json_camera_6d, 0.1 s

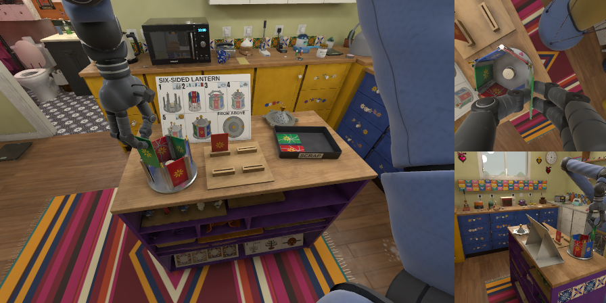R -244 -35 506, 0 76 65, -39 60 -70, 0, tips 0 -8 176, 15 11 177, -15 11 177. Camera 554, 0 -73 -68
{"arm": {"position": [-0.244, -0.035, 0.506], "rotation": [0.920, 0.258, -0.293, -0.391, 0.601, -0.697], "gripper": 0.000, "thumb": [0.000, -0.008, 0.176], "index": [0.015, 0.011, 0.177], "middle": [-0.015, 0.011, 0.177]}}

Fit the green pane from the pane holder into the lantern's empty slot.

{"arm": {"position": [-0.245, -0.032, 0.509], "rotation": [0.920, 0.260, -0.292, -0.391, 0.602, -0.696], "gripper": 0.000, "thumb": [0.000, 0.020, 0.159], "index": [0.015, -0.012, 0.166], "middle": [-0.015, -0.011, 0.167]}}
